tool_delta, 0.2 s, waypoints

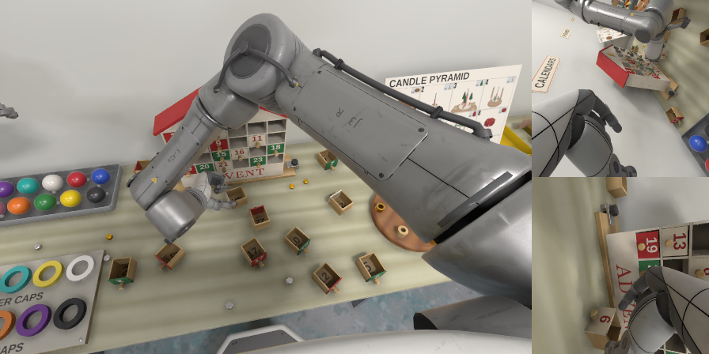R -106 612 396, 63 72 29, -42 0 91, 31, tips 13 18 134, 16 84 135, 7 47 80, -11 44 71. L -512 318 373, -19 78 60, -95 1 -32, 34, tips 13 -16 134, 16 -86 135, 7 -47 80, -11 -43 71. Base. Camera 660, 0 80 60, 100 0 0

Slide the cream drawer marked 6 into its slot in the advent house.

R510500512500500500488t501508500i500490500m500500499r500500500 L500499500500500500501t500500500i500499500m500500500r500500500 B500500500
